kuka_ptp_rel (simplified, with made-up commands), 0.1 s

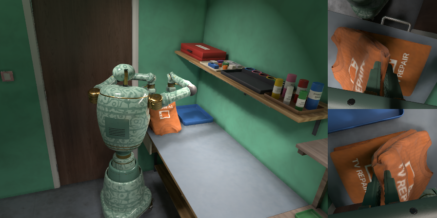R joints 118 58 -99 104 -119 120 65, 471 -314 244, -4 -3 -100, -87 -49 5, 8. L joints 114 -12 -89 79 141 -108 64, 382 -145 245, -4 -3 -100, 87 48 -5, 8. Torso joints 290. Base. Camera -1637 -507 1107, 90 11 -42, 14 -99 5

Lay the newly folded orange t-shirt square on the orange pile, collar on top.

R: PTP_REL {A1 -0.25, A2 -1.05, A3 -0.07, A4 -1.19, A5 0.05, A6 -0.01, A7 -0.15}
R: GRIP(6.9)
L: PTP_REL {A1 -0.37, A2 0.42, A3 0.02, A4 -0.37, A5 -0.08, A6 -0.18, A7 -0.73}
L: GRIP(6.3)
